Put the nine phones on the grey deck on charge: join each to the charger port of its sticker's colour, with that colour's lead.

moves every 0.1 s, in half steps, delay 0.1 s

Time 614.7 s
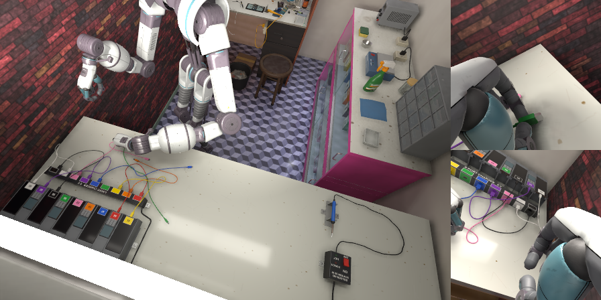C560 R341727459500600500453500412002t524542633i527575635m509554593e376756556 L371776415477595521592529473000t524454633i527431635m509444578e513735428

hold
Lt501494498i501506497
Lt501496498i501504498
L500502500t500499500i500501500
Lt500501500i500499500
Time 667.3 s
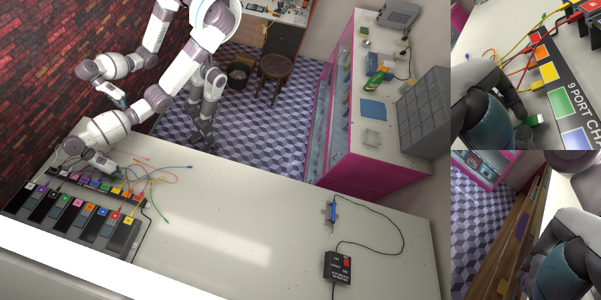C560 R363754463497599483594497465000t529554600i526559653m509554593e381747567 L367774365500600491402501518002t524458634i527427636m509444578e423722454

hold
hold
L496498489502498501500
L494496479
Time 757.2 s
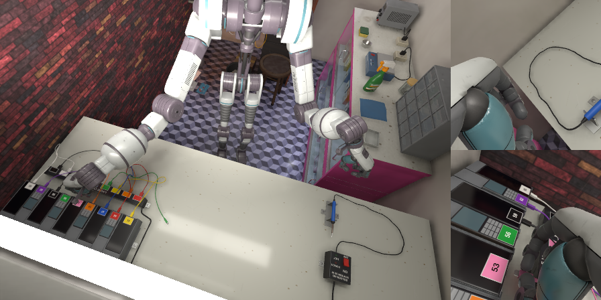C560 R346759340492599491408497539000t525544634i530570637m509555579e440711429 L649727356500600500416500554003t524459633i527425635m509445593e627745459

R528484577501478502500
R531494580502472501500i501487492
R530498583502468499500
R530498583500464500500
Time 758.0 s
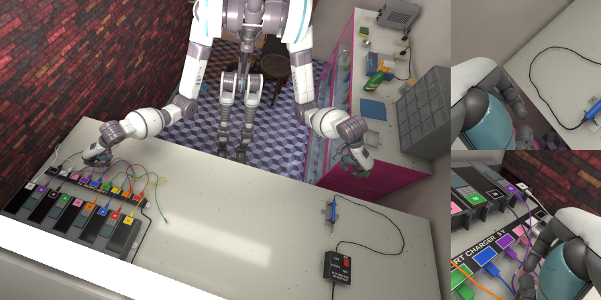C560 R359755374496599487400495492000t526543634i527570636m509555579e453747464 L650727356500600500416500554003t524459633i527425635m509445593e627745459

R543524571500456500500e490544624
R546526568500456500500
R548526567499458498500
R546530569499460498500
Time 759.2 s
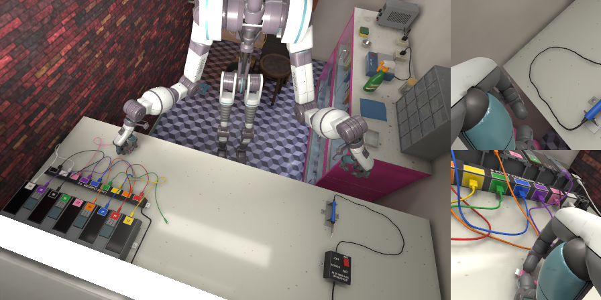C560 R379776405503599486423493437000t526543634i527570636m509555579e454761521 L650728356500600500416500554003t524459633i527425635m509445593e627745459

hold
R500502500
hold
Rt500512493i502490494
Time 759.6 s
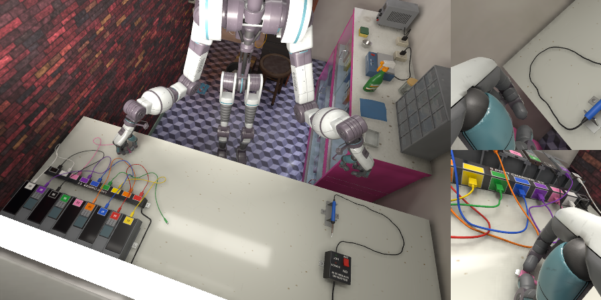C560 R379777405504599485423494437000t526543634i527570636m509555579e453761523 L649727356500600500416500554003t524459633i527425635m509445593e627745459

R500502500t500508495i501494496m500501499
R500504500t500507496i501495497
Rt500504498i500497498
Rt500500501i500499500m500499501
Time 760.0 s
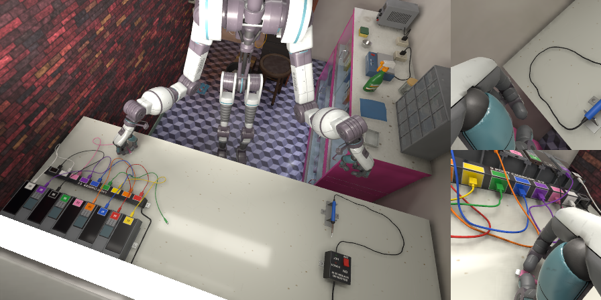C560 R379777405504599485423494437000t526544633i527571637m509556578e453761523 L649727356500600500416500554003t524459633i527425635m509445593e627745459

Rt500499501i500499500
Rt500498501i500501500
hold
Rt501498500i500502500
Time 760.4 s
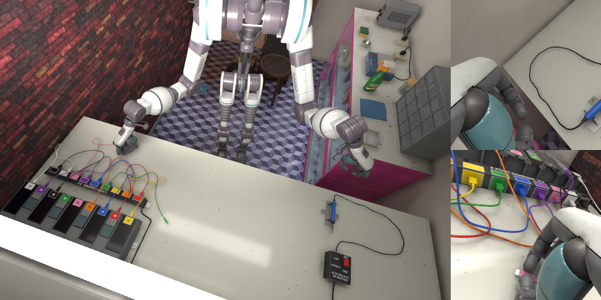C560 R379777405504599485423494437000t525543634i527571637m509555579e453761523 L649727356500600500416500554003t524459633i527425635m509445593e627745459

Rt500495499i500506499m500499506
Rt499495499i499507499m500498509
Rt498497499i499505499m500499509
Rt499500500m500500507
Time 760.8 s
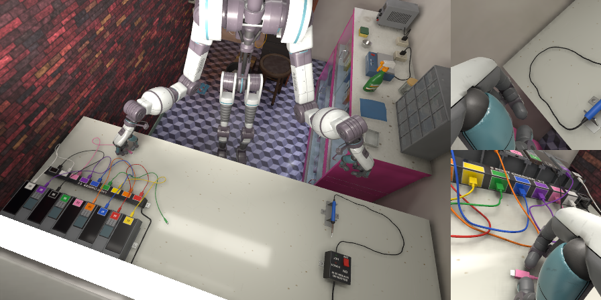C560 R379777405504599485423494437007t525538634i526577636m509553586e453761523 L649727356500600500416500554003t524459633i527425635m509445593e627745459

Rm500501505
Rt500501500
R498492501
R495474504m500500501
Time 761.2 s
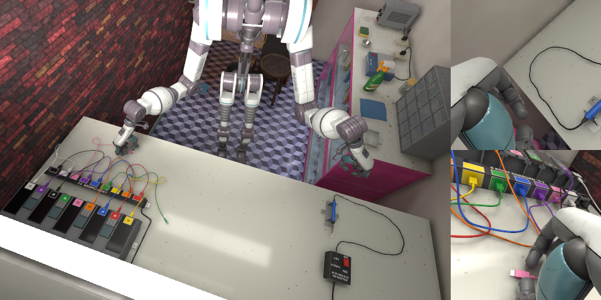C560 R379777405504599485423494437007t524539634i526578635m509554592e453761523 L649727356500600500416500554003t524459633i527425635m509445593e627745459

R489464512504502499500
R478464523509502495500
R473470527511502495500
R476480524507502496500
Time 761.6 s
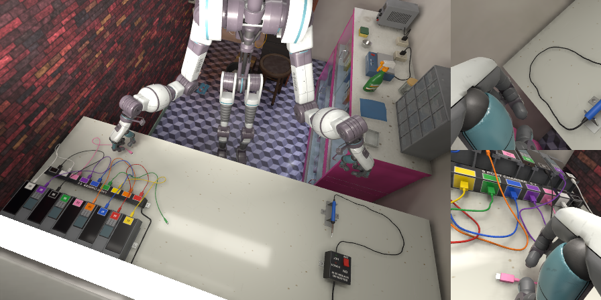C560 R375770409505599489422497438007t524539633i526578635m509554593e449759522 L650727356500600500416500554003t524459633i527425635m509445593e627745459

R484488515503502497500
hold
hold
hold
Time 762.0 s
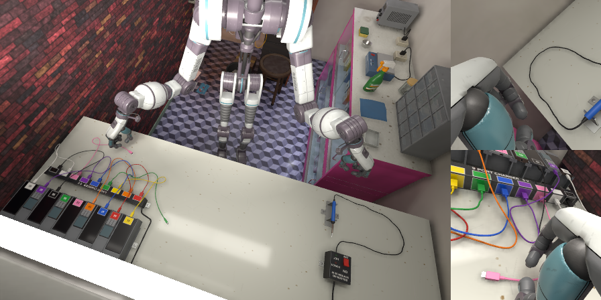C560 R373768412507599491421500438007t524539633i526578635m509554593e445758522 L649727356500600500416500554003t524459633i527425635m509445593e627745459

hold
R508510491499494502500
R518520482497486505500
R524528476494478506500
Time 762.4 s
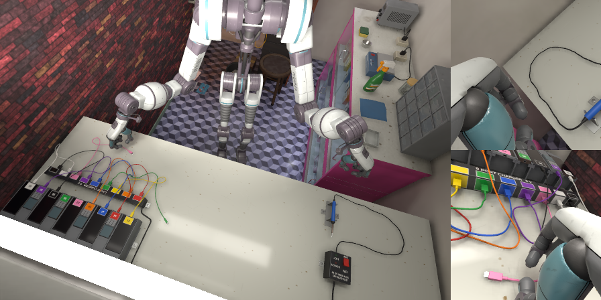C560 R374769410506599491423499436007t524539633i526578635m509554593e446758522 L649727356500600500416500554003t524459633i527425635m509445593e627745459

R523532474492476507500
R518534482495482504500
R511532488
R506524492498498501500
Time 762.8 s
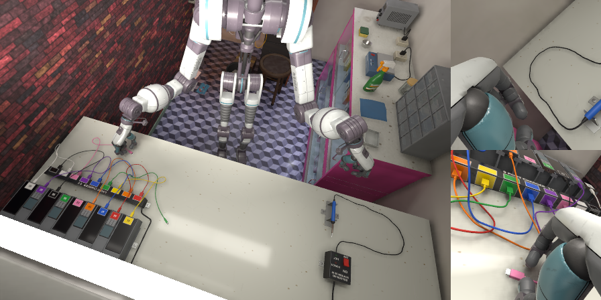C560 R378776406504599488433494426007t524539633i526578635m509554593e446758526 L649727356500600500416500554003t524459633i527425635m509445593e627745459

R503518497
hold
hold
R498506501
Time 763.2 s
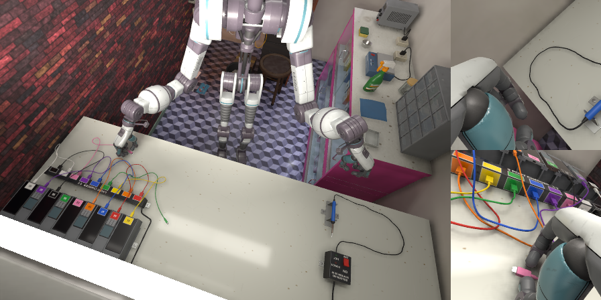C560 R379778405504599488433493426006t524540633i526578635m509554593e448759526 L650727356500600500416500554003t524459633i527425635m509445593e627745459

hold
Rt500498501
R498506501
R496508499t499499501i500498500
Rt500503501i501495500
hold
Ri501495500
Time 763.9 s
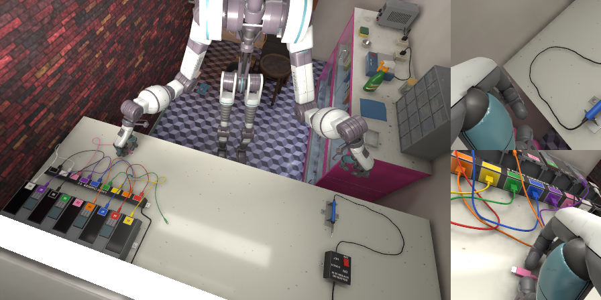C560 R378778405504599488433493426004t525540632i527575635m509554593e447759526 L650727356500600500416500554003t524459633i527425635m509445593e627745459

Rt499503501i500495500
Ri500495500
Rt500498501i500499500
Rt500502499i501496498m500500499
Rt501507497i502493495m500500496
Rt501510496i502490494
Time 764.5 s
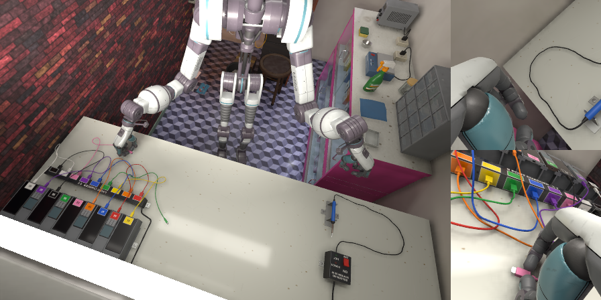C560 R378778405504599488433493426000t524542632i527570636m509554592e447759526 L650727356500600500416500554003t524459633i527425635m509445593e627745459

R498506501m500500496
R498504501t501511496i502489494m500500496
R498502501m500500496
R498496501m500500496
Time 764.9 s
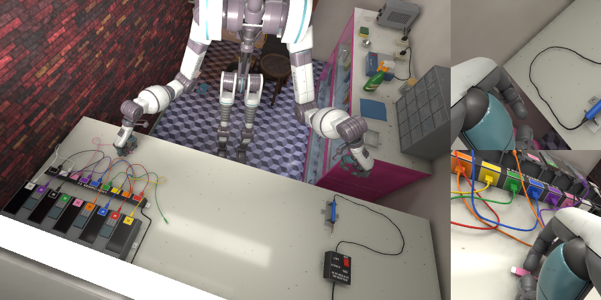C560 R378778405504599488433493426000t525543632i528570635m509554587e447759526 L650727356500600500416500554003t524459633i527425635m509445593e627745459

R498488501m500500496
R500470500
R500456500m500500496
R500466500
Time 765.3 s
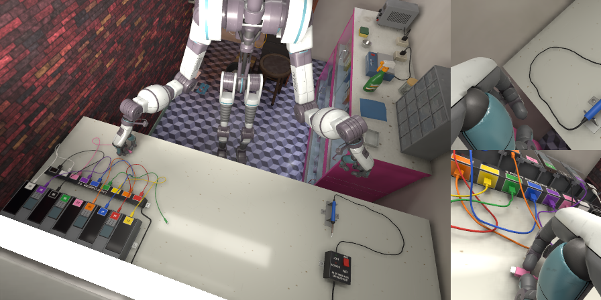C560 R378775405504599488433493426000t525543632i528570636m509554582e447758526 L649727356500600500416500554003t524459633i527425635m509445593e627745459

hold
Rm500502499
hold
R499498498
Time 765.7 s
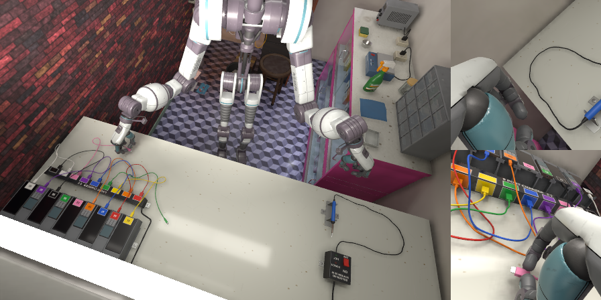C560 R378771405504599488433493426000t525543632i528570636m509555579e445758525 L649727356500600500416500554003t524459633i527425635m509445593e627745459

R494484487500502500500
R485466471500508500500
R472450448502524499500
R464444430502540499500
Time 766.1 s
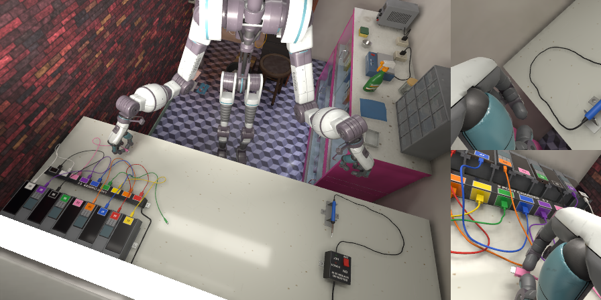C560 R376766401503599487430493429000t525543632i528570636m509556579e443757521 L649727356500600500416500554003t524459633i527425635m509445593e627745459

R457446413502558499500
R452456404501570498500
R446472399501576498500
R444486400502578499500
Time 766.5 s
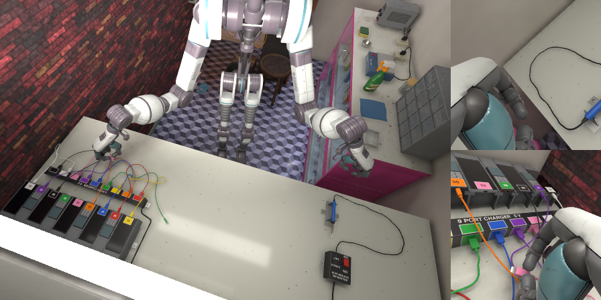C560 R366756382501599487406496466000t525543632i528570636m509556579e444754491 L649727356500600500416500554003t524459633i527425635m509445593e627745459

R444502400502576501500
R447514401502572501500e493414354
R454522403502562499500e484404371
R459524408500552500500
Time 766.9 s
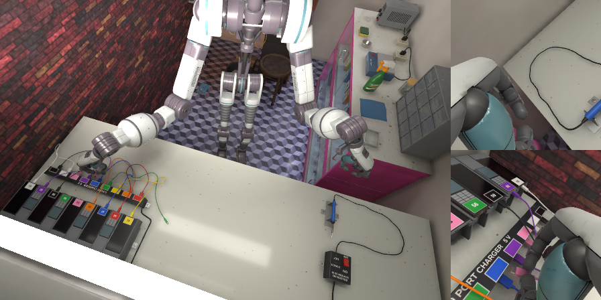C560 R354757361497599490402499519000t525543632i528570636m509556579e445739457 L649727356500600500416500554003t524459633i527425635m509445593e627745459

R471524419501536502500
R477522432499522502500
R482518449499510502500
R488512462
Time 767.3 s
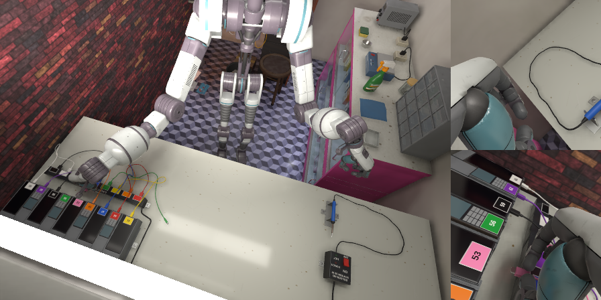C560 R348762344495600491409499541000t525543632i528570636m509556579e440718436 L649728356500600500416500554003t524459633i527425635m509445593e627745459

R493508477
hold
hold
hold
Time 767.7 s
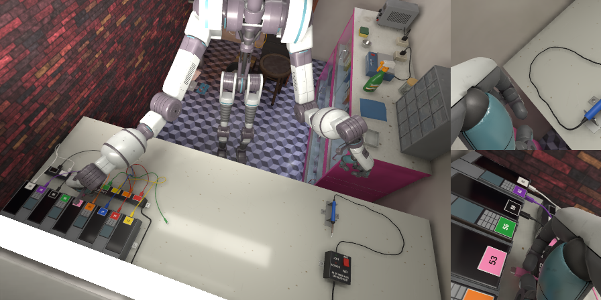C560 R347763340494599491409498541000t525543632i528570636m509556579e437711431 L649727356500600500416500554003t524459633i527425635m509445593e627745459

R498502494503500503500
R495504491504500507500
R495504491504500507500
R496502495
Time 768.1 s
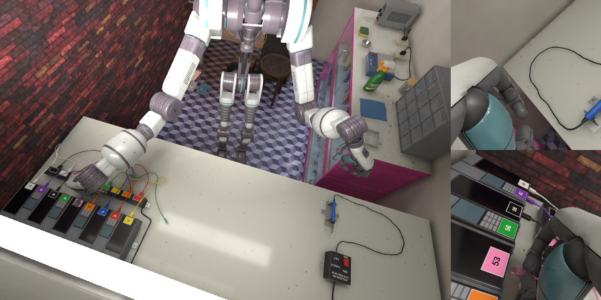C560 R346763339491599493409495541000t525543632i528570636m509556579e437710430 L649727356500600500416500554003t524459633i527425635m509445593e627745459

hold
R500500500
hold
hold
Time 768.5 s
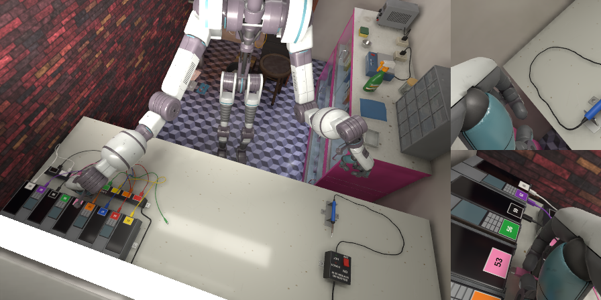C560 R346763338490599494409494541000t525543632i528570636m509556579e436708430 L649727356500600500416500554003t524459633i527425635m509445593e627745459

R500500500496498499500t502511495
R500500500494498500500
R499502498496498499500
R498500494
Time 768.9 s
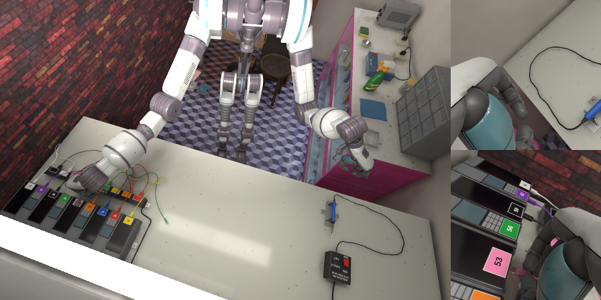C560 R346764338491599491409495541000t525543632i528570636m509556579e437710431 L649728356500600500416500554003t524459633i527425635m509445593e627745459

R498500494
R498500494
hold
hold
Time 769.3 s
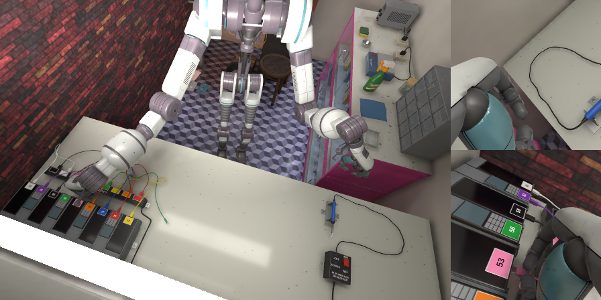C560 R346764337491599491409496540000t525543632i528570636m509556579e437709430 L649727356500600500416500554003t524459633i527425635m509445593e627745459

hold
R499500496503500503500t503512495i501487493
R500500492504500505500t503513494i501486492
R499500490t504514493
R499502490t504515493i503485491
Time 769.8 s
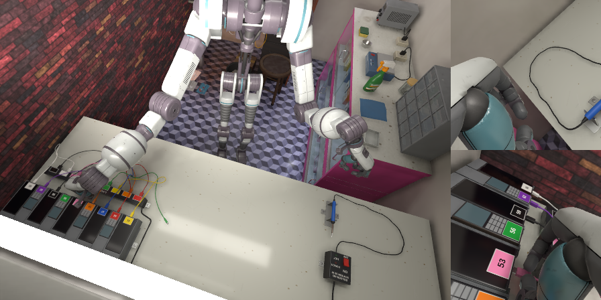C560 R345763337489599492409493540000t524543633i527570636m509556579e436708430 L649727356500600500416500554003t524459633i527425635m509445593e627745459

hold
hold
hold
hold
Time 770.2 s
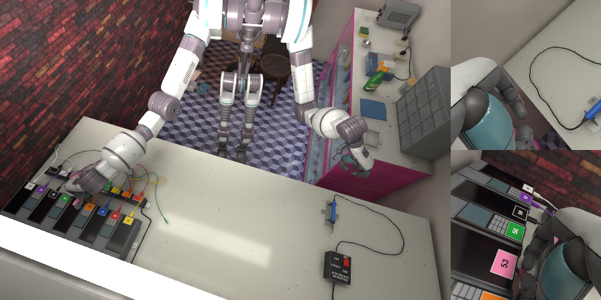C560 R345764336489599492409493540000t525544633i531569636m509556579e436707429 L649727356500600500416500554003t524459633i527425635m509445593e627745459

R500500500
R502496506
R508486519t503511495i499487493
R512474534501498502500t502507497i498491495m500500499
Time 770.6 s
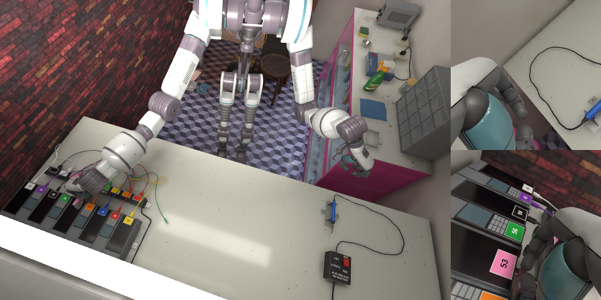C560 R346763337489599492409493540000t525544633i531569636m509556579e437710431 L649727356500600500416500554003t524459633i527425635m509445593e627745459

R518464551500492500500t502506497i498493496
R522464564500486500500t502508496i499492495
R525476576502480499500t502509495i501491495
R529490581502474499500t501511495m500500501
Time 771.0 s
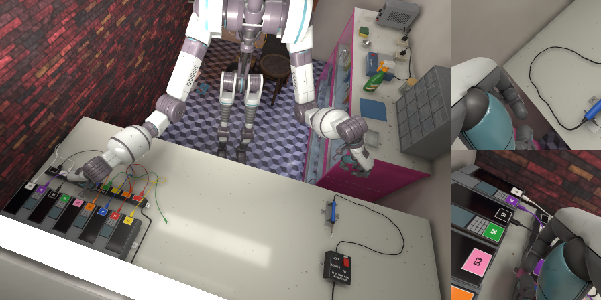C560 R349756346489599491407493535000t526543634i527569636m509556578e441723439 L650727356500600500416500554003t524459633i527425635m509445593e627745459

R530494583502468499500t501512494i502490494
R530496583502462499500t501513493i502488493
R530498583502458499500
R531502582502458499500e502560608
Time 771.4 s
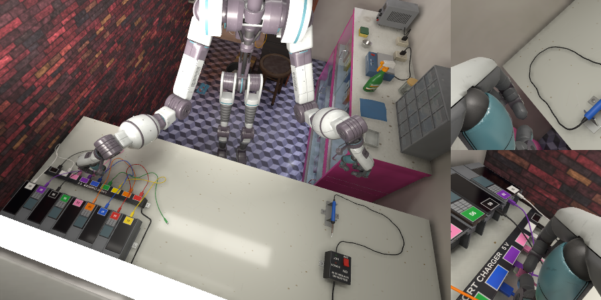C560 R356755366491599489401492509000t526543634i527569636m509556579e446744465 L649727356500600500416500554003t524459633i527425635m509445593e627745459

R536510577499456498500e500552611
R539518574499456498500e503546612
R543524571500456500500
R544530570502456499500
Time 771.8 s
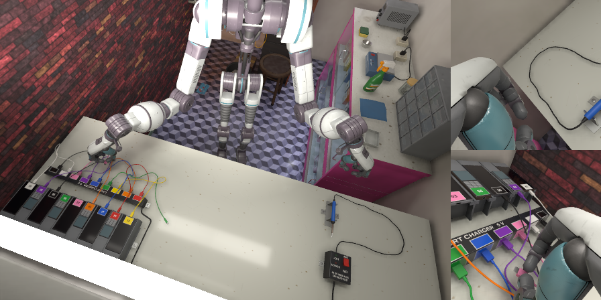C560 R363756381494599487402492481000t527543634i527569636m509556579e446753483 L649727356500600500416500554003t524459633i527425635m509445593e627745459

R544530568501458498500
R543530566501462498500
R543538564499466498500
R539544559499470498500
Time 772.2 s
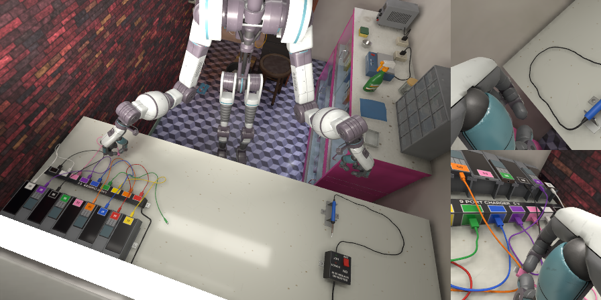C560 R374763397498599486414492450000t527543634i527569636m509556579e449759512 L649727356500600500416500554003t524459633i527425635m509445593e627745459

R526550544499478498500
R516554524499486498500
R507548508
R501534502501498498500
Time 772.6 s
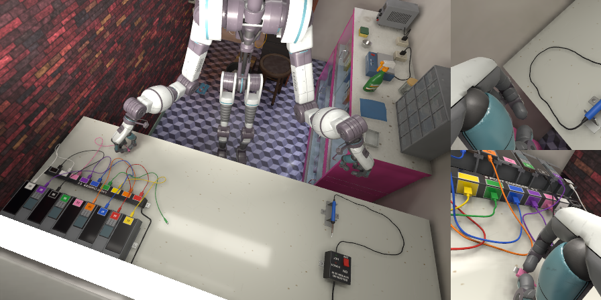C560 R379774405501599486422492438000t527543634i527569636m509556579e452760524 L649727356500600500416500554003t524459633i527425635m509445593e627745459

R500518500
Rt500510495i502491495
Rt500503499i501497499
Rt500499500i500500499
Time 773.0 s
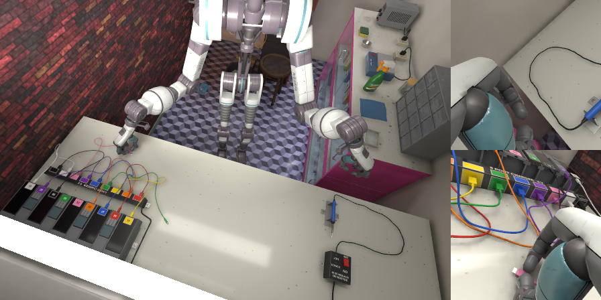C560 R379777405502599486422493438000t527543633i527570636m509556579e452760524 L649727356500600500416500554003t524459633i527425635m509445593e627745459

Ri500501500
Rt500498501
Rt500498500i500503500m500500501
Rt499495500i499507500m500499506
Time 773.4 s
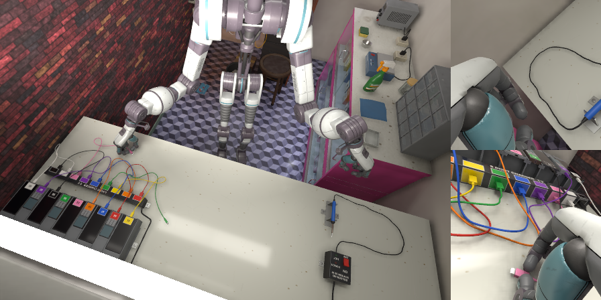C560 R379777405502599487422493438001t527542634i527570636m509556579e452760524 L649727356500600500416500554003t524459633i527425635m509445593e627745459

Rt498495499i499507499m500498509
Rt498498500m500498509
Rm500500507
R498496501t499501500m500500505
